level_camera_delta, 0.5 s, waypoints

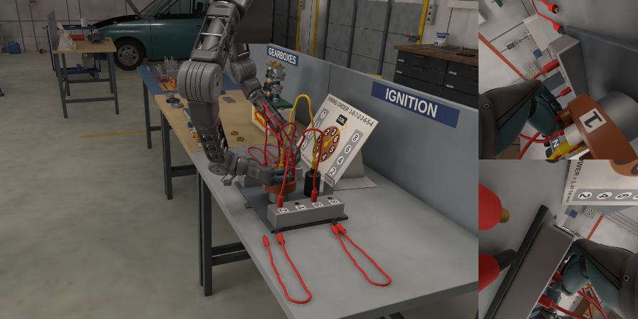R 169 617 1419, -64 12 -76, 76 -2 -65, 12, tips 9 32 124, 25 58 125, 2 59 126, -13 55 123. L 166 574 1224, 88 13 46, -46 -5 89, 7, tips 11 -32 124, 21 -55 126, 7 -54 126, -13 -47 122. Base. Camera 1500, 1 39 92, 100 -2 0

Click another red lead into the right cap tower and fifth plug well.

R499500500502500501488t508529489i495485494m502491495r500500499 L498502500500500501493t508462482i499522489m499513493r501505498 B500500500
